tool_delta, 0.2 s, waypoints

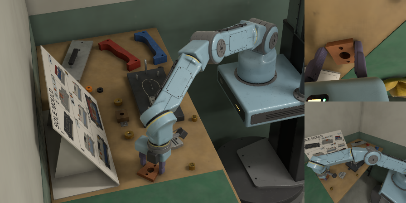R -25 1089 1068, -1 100 0, 82 0 -57, 57. Base. Camera 1106, -3 62 79, 100 4 0

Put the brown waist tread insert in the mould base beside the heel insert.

R500498502500500500500 B500500500
